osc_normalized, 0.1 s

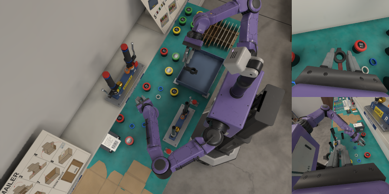R 350 -62 410, 0 85 -53, 100 0 0, 13. L 561 156 84, 65 -41 -64, -53 -85 0, 38. Base. Camera 159 531 1556, 24 -26 -94, -89 -45 -10

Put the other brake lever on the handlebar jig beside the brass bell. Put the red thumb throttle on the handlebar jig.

[0.000, 0.000, 0.000, 0.000, 0.000, 0.000, 1.00, -0.048, -0.031, 0.125, 0.000, -0.003, -0.046, 0.40, 0.000, 0.000, 0.000]
